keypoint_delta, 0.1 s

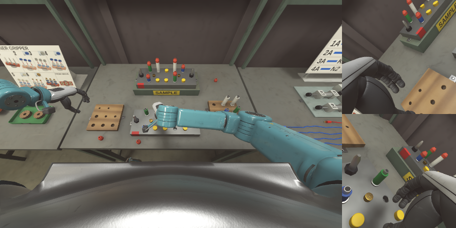R -60 522 282, -1 100 2, -31 -2 95, 40, tips 15 20 124, 24 75 126, 6 74 125. L -421 443 304, 0 100 0, -23 0 -97, 45, tips 15 -16 124, 24 -77 125, 7 -77 125. Base. Head 0 60. Camera 635, 0 87 50, 100 0 0

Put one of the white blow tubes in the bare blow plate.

R553497521500500493500500502t500500500i500500500m501500501 L500500500501500504499500496t500500500i500500500m500500500
